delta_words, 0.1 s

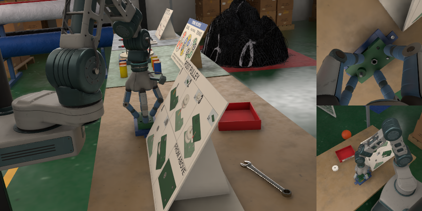R -82 415 1055, 0 100 0, -99 0 -12, 36, tips 0 -28 157, 54 0 157, 0 27 156, -51 0 157. Base. Camera 471, -3 35 94, 100 8 0

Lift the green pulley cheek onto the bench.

R up 9 near 1 tipaway 0 close 15t500511496i487500498m500487494r521500496
